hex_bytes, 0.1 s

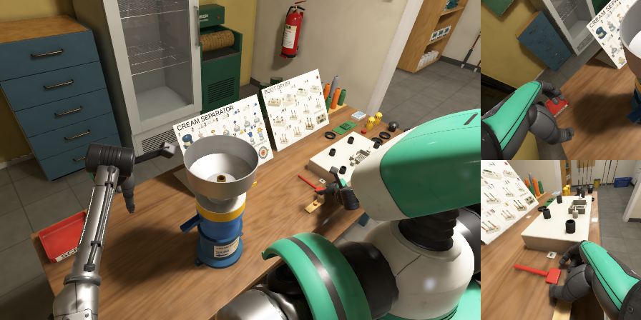R 388 827 834, -44 74 51, 76 0 65, 29, tips 15 17 125, 15 77 125, 6 44 74, -10 40 66, -21 39 60. L -235 515 466, 0 100 0, 51 0 -86, 57, tips 15 -11 124, 24 -83 125, 6 -83 125, -10 -40 66, -21 -39 60. Camera 1586, 4 64 77, 100 -6 0

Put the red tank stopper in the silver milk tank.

80580983F800800800C3680080F8008007F28008008008008008008008008008007FF800800800800800692800800800800800800800800800800800800800800800
